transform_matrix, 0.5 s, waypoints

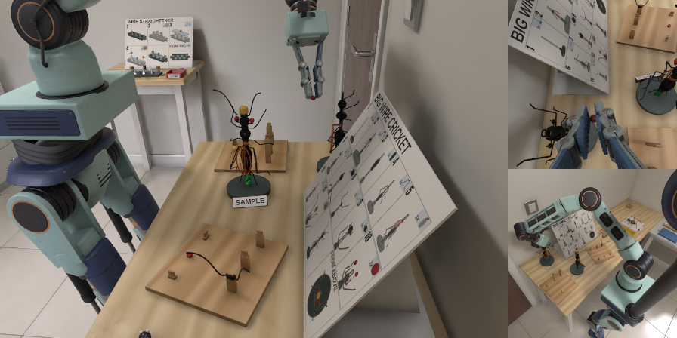R 564 118 232, 13 -54 -83, -97 -24 1, 11. Base. Camera 532 -727 489, -12 86 -49, 99 12 -5
matrix: 0.204 -0.970 0.130 0.564 -0.806 -0.241 -0.541 0.118 0.556 0.006 -0.831 0.232; gripper: 0.011
base: 0.000 0.000 0.000

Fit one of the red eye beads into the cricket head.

matrix: 0.185 -0.975 0.127 0.580 -0.808 -0.224 -0.545 0.116 0.559 -0.002 -0.829 0.232; gripper: 0.000
